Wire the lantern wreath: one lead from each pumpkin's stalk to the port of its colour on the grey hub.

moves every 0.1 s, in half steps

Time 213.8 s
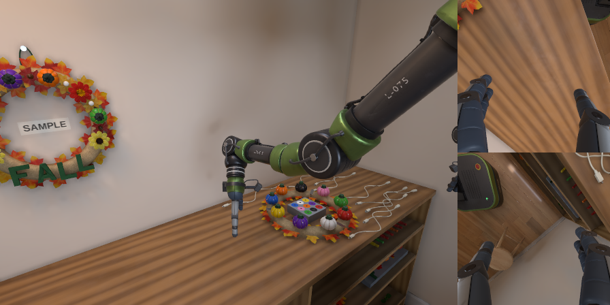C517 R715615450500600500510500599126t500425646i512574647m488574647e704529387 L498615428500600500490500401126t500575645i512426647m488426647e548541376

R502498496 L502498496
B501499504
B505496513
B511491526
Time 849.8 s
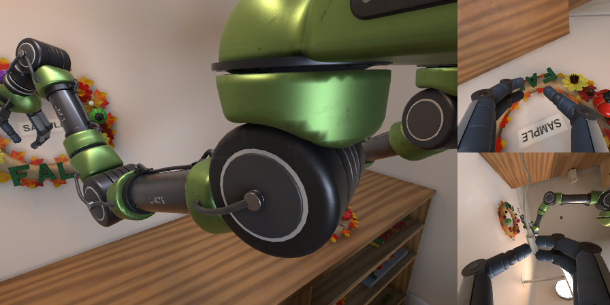C517 R539507466416526451547488413005t500488628i512510630m488509630e596571448 L361537408471593524404474488030t500524646i512477647m488477647e438555362

hold
hold
hold
hold
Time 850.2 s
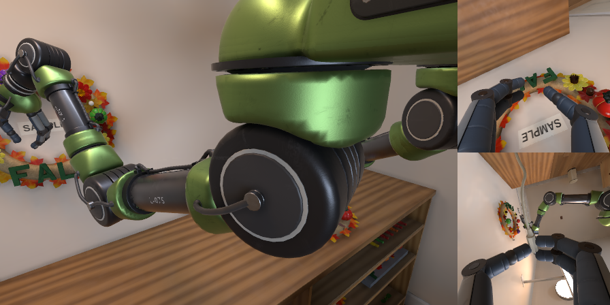C517 R539507466416526451547488413005t500488628i512510630m488509630e596571448 L361537408471593524404474488030t500524646i512477647m488477647e438555362

hold
hold
hold
hold
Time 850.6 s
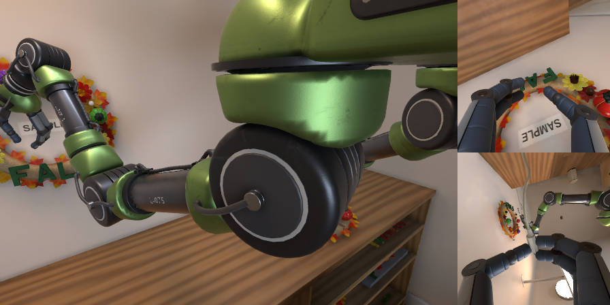C517 R539507466416526451547488413005t500488628i512510630m488509630e596571448 L361537408471593524404474488030t500524646i512477647m488477647e438555362

hold
hold
hold
hold
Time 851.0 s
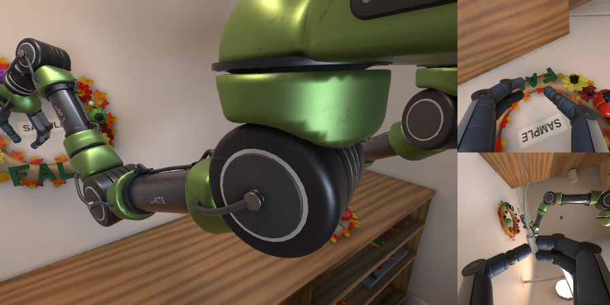C517 R539507466416526451547488413005t500488628i512510630m488509630e596571448 L361537408471593524404474488030t500524646i512477647m488477647e438555362

hold
hold
hold
hold
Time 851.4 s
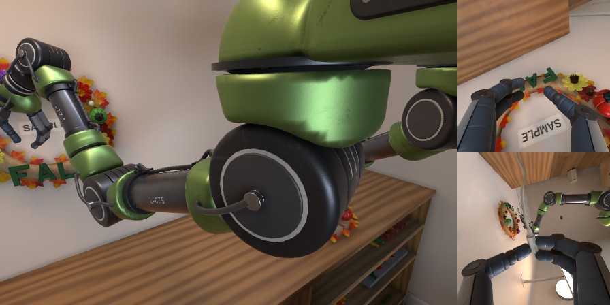C517 R539507466416526451547488413005t500488628i512510630m488509630e596571448 L361537408471593524404474488030t500524646i512477647m488477647e438555362

hold
hold
Rt500509495i500491495
hold
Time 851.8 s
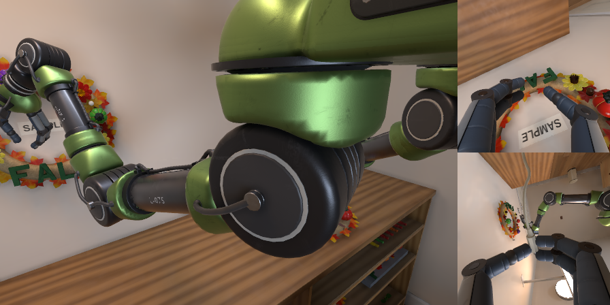C517 R539507466416526451547488413004t500488628i512510630m488509630e596571448 L361537408471593524404474488030t500524646i512477647m488477647e438555362

hold
hold
hold
hold
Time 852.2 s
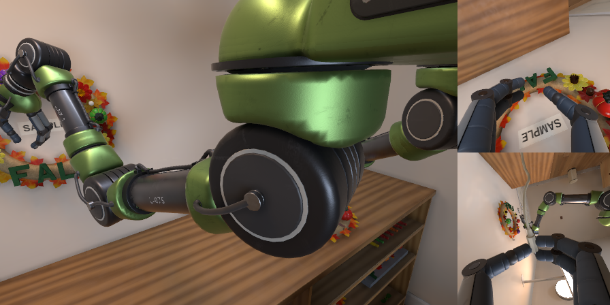C517 R539507466416526451547488413004t500488628i512511630m488509630e596571448 L361537408471593524404474488030t500524646i512477647m488477647e438555362

hold
hold
hold
hold
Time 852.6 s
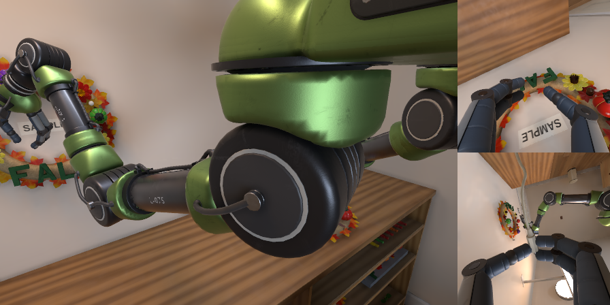C517 R539507466416526451547488413004t500488628i512511630m488509630e596571448 L361537408471593524404474488030t500524646i512477647m488477647e438555362

hold
hold
hold
hold
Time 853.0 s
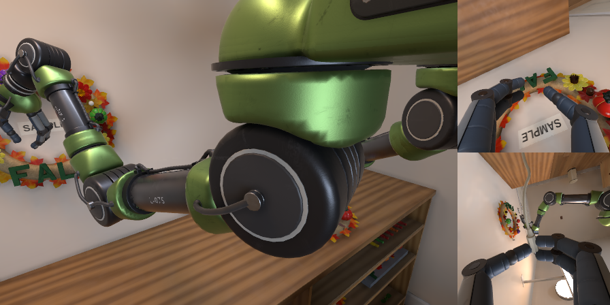C517 R539507466416526451547488413004t500488628i512511630m488509630e596571448 L361537408471593524404474488030t500524646i512477647m488477647e438555362

B500498500
B500494500
B500487501
B500479501
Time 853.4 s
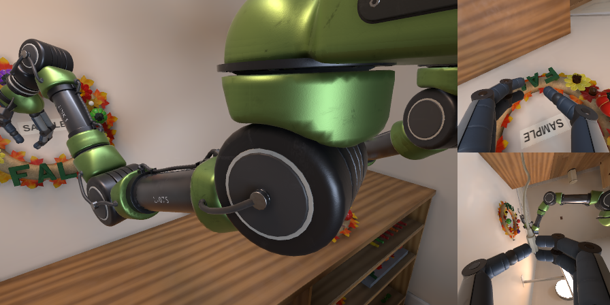C517 R540506468417526451547488413004t500488628i512511630m488509630e598571449 L363537409472593525404474488030t500524646i512477647m488477647e440555363

B501471501
B501464500
B501458500
B501452501
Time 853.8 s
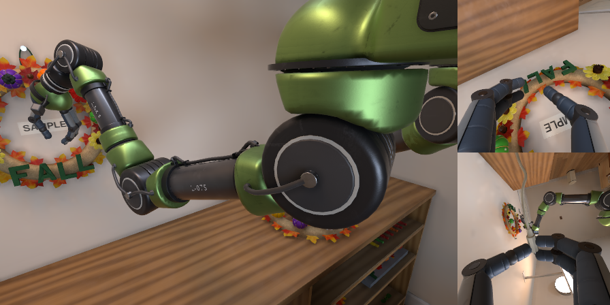C517 R555507477417526451547488413004t500488628i512511630m488509630e611571457 L377537418471593524404474488030t500524646i512477647m488477647e453555371

B501447502
B501443502
B501439501
B501436501
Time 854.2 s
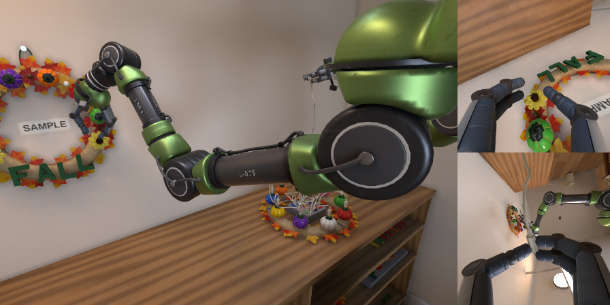C517 R574506490417526451548488413004t500488628i512511630m488509630e630571471 L397537431471593524404474487030t500524646i512477647m488477647e472555383

B501433501
B501430502
B501429502
B502429502
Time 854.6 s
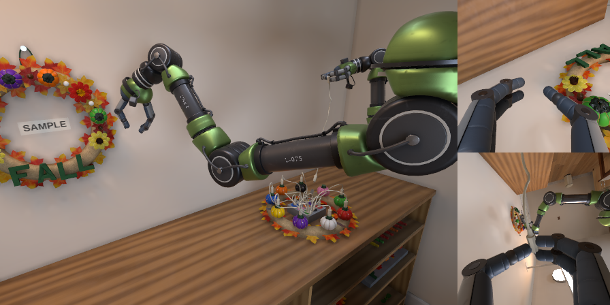C517 R599507507417526450548488413004t500488628i512511630m488509630e654571487 L422537446471593524404474487030t500524646i512477647m488477646e497555399

B502429501
B501430501
B501432501
B501435502
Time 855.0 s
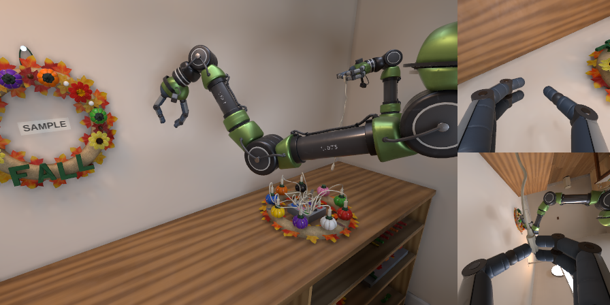C517 R623507524417525450549488413004t500488628i512511630m488509630e678571504 L446536463471593524405473487030t500524646i512477647m488477647e522555415

B501438502
B501442501
B501447501
B501452501
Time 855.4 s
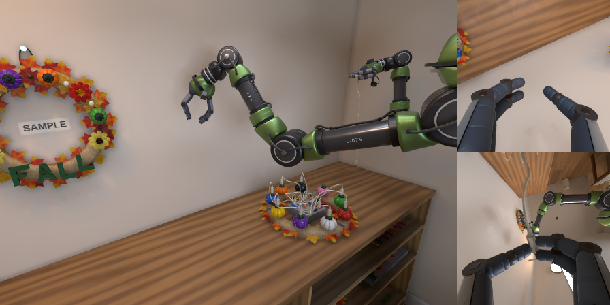C517 R641507536417525450549488414004t500489628i512511630m488509630e699571518 L464536474471593524405473486030t500524646i512477647m488477647e542555429

B501458501
B501464501
B500471501
B500478500
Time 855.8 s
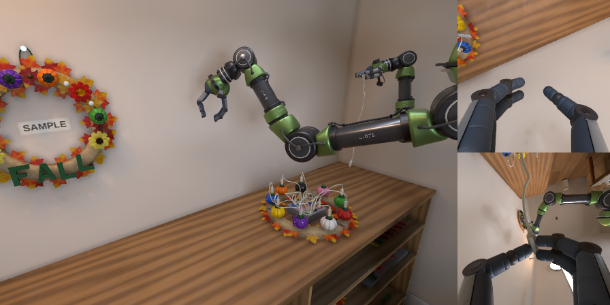C517 R655507546418525449549488414004t500489628i512511630m488509630e711571527 L478536483471593524405473486030t500524646i512477647m488477647e555555438

B500485500
B500492500
Rt500507497m500493496
hold
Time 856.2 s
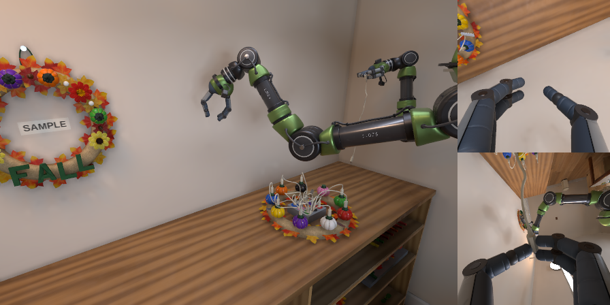C517 R657507547418525449549488414004t500489628i512511630m488509630e715571530 L480537485471593524405473486030t500524646i512477647m488477647e559555440

hold
hold
hold
hold
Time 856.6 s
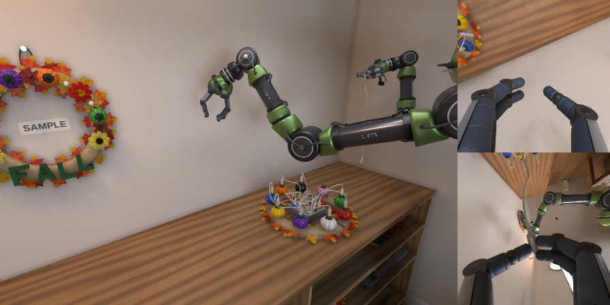C517 R656507547418526449549488414004t500489628i512511630m488509630e715571530 L480537484471593524405474486030t500524646i512477647m488477647e559555440

hold
hold
hold
hold
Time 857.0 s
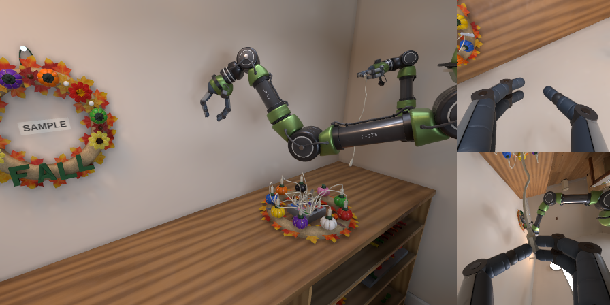C517 R656507547418526449549488414004t500489628i512511630m488509630e715571530 L480537484471593524405474486030t500524646i512477647m488477647e559555440

hold
hold
hold
hold
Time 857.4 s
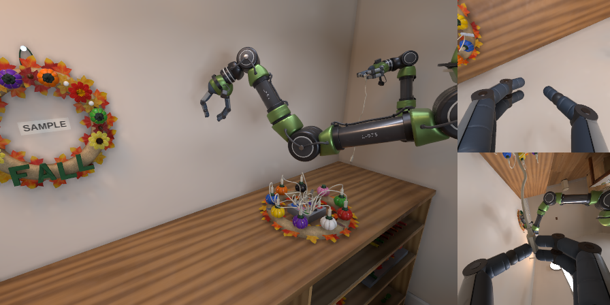C517 R657507547418526449549488414004t500489628i512511630m488509630e715571530 L480537484471593524405474486030t500524646i512477647m488477647e559555440

hold
hold
hold
hold
